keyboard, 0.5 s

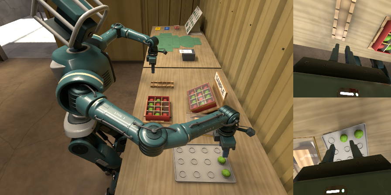R 313 652 436, 15 99 -2, -10 0 -100, 47. L 24 605 1073, -1 100 -1, -9 -1 -100, 20. Base. Camera 746, -2 62 78, 100 4 0

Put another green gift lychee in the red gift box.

R> d6 f22 s5
